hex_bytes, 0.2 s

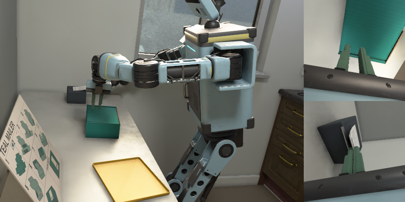R -302 538 1799, -92 29 -27, -28 -96 -8, 0. L -196 496 1341, -3 100 0, 98 3 19, 19. Base. Camera 636, 4 31 95, 99 -13 0

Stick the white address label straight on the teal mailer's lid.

7FE8E770F800800800FEE800800800800800800D35800800800
